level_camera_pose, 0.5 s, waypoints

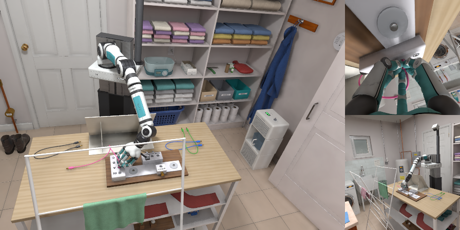R -171 1017 915, -55 79 -28, -65 -61 -45, 11, tips 0 -11 145, 10 -3 144, 9 13 146, -10 11 146, -10 -3 145. Base. Camera 1096, 7 57 82, 99 -12 0
R457754479445579472435439455011t500500500i500500500m500500500r500500500l500500500 B500500500

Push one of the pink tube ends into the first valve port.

R457755479445579473435439454030t500485502i513495503m505508501r496509501l487495502
